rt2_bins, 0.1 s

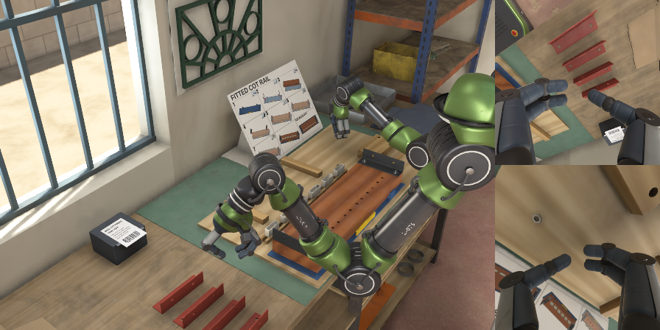R 670 -371 60, 0 0 -100, -79 62 1, 16, tips 0 -17 129, 12 16 131, -12 16 131. L 470 499 195, 6 5 -100, 55 83 8, 26, tips 0 22 129, 12 -21 130, -12 -21 130. Base. Camera -137 1187 1033, 53 -66 -54, -79 -62 -2

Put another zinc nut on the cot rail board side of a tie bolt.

0 130 120 127 128 128 126 223 128 128 128 128 128 128 128 128 128 128 128 128 128 128 128 202 128 128 128 128 128 128 128 128 128 128 128 128
